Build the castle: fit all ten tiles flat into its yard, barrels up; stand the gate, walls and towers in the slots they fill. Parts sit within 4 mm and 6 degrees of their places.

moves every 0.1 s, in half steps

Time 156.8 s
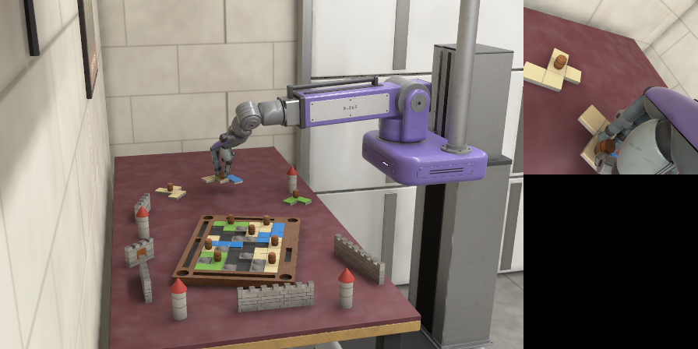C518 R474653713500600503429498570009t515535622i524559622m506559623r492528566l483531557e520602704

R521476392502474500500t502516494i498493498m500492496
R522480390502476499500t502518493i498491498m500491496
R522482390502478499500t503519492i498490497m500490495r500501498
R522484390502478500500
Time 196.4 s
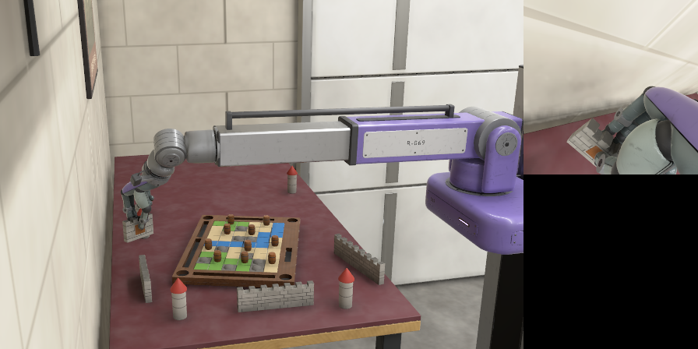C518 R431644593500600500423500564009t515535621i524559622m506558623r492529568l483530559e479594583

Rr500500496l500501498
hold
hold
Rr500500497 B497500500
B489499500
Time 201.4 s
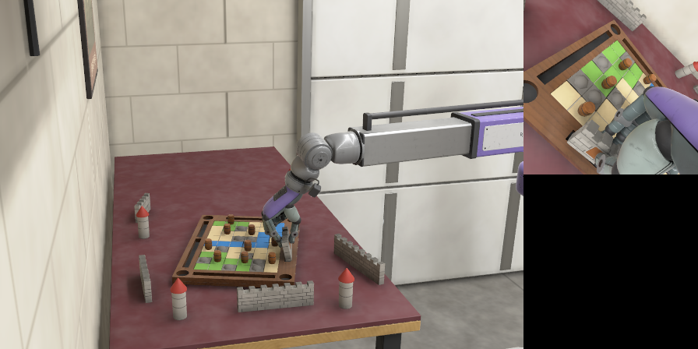C518 R518654590523597511403522504009t515534622i524559622m506558623r492529565l483531556e558599595

R501500502501514506500
R503500503501512513500
R508500500502502519500
R514500495502494525500
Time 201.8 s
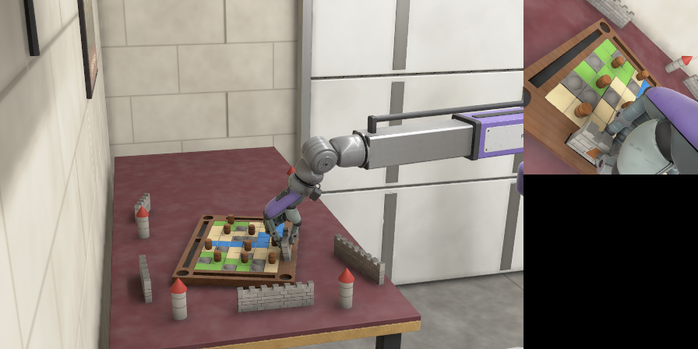C518 R518655590516598511402515511009t514534622i524558622m506558623r492529565l483531556e562600594

R514502495500490525500
R513502497495492519500
R508504502489494512500
R504506507486498505500
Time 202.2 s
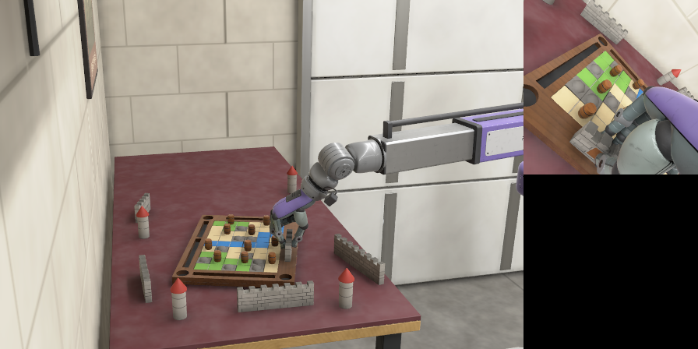C518 R520656589502600509400502505009t514534622i524558622m506558623r492529565l483531556e571604596

R502508509487500501500
R502506509492500500500
R503502507496500501500
hold
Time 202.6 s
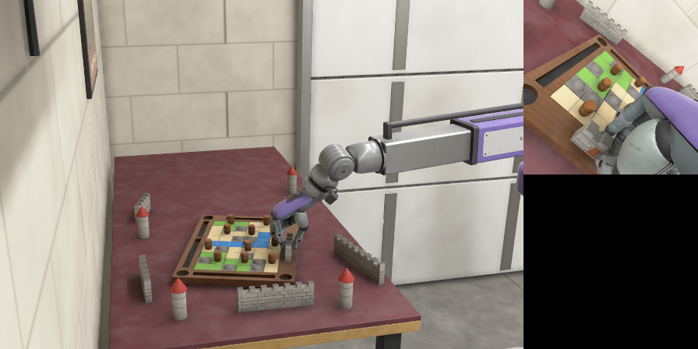C518 R520657590501600503400501505009t514534622i524558622m506558623r492529565l483531556e571605599

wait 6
Rt501510496i499496499m500494497r500500499
Rt499500500i500501500m499500500r500499500
R503496503t500499500m500501500r499500500
Rr500500499
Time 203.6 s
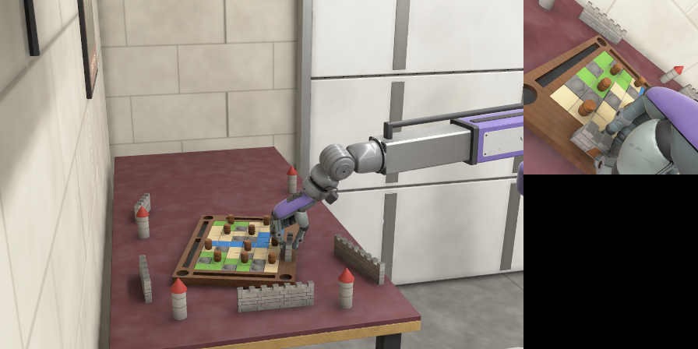C518 R520657590501600503400501505012t514532622i524560622m505559623r492528565l483531556e572605599

Rt500499500i500501500m500501500r500500499
hold
Rt500495499i500505500m500505499r500500501l500500501
Ri500508501m500508500r500501506l500500502
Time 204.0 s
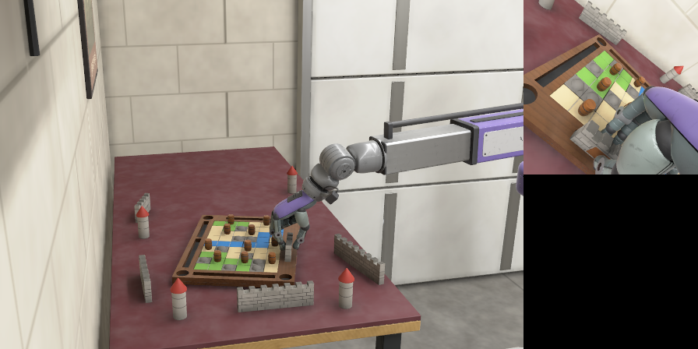C518 R520657590501600503400501505017t514530622i524563622m505562623r492528565l483531557e572605599

Rt500496500m501507500l500500505
Rr500500506l499500507
Rt501500500r499502508l499500510
Rt501499500i500501500m500501500l499501509
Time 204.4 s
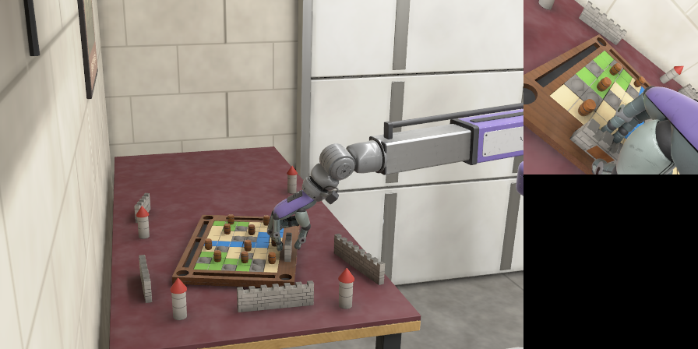C518 R520657590501600503400501505026t515527622i524569623m506568623r492530575l482531566e572605599

R501486502t501498500i500501500m500502500
R502472500t500498500r500501502
R506454501498498500500l500501502
R516446500498492500500
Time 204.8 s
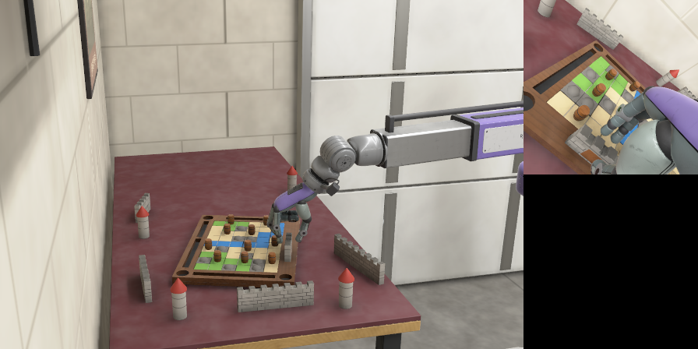C518 R521651590501600502400501504029t515526622i524569623m506570623r491531578l482532570e572601600

R546450497498482500500
R574464491500472500500
R595480488498466501500
R602488487498466501500
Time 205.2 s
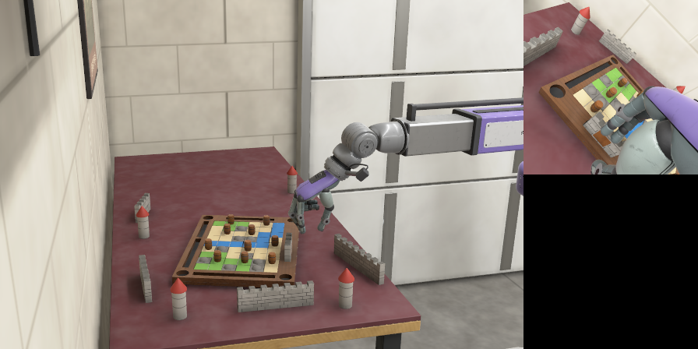C518 R536645588500600502401500485029t515525622i524569623m506570623r491531578l482533570e584595603

R604496488498468500500
R602502487498468500500
R593508487498468500500
R578514490498472500500
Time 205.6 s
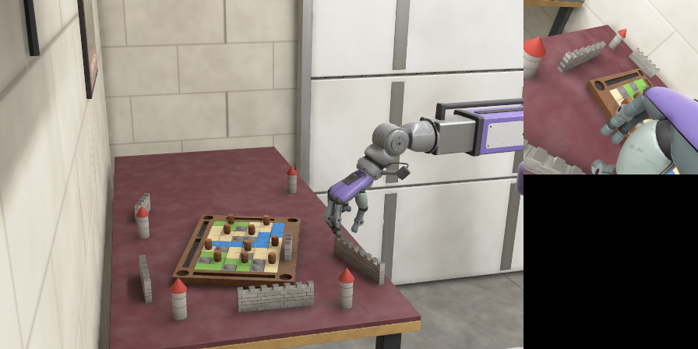C518 R555646585499600501407499464029t515525622i524569623m506570623r491531578l482533570e602596607

R555518493499478498500
R533520498499484498500
R515514499
hold
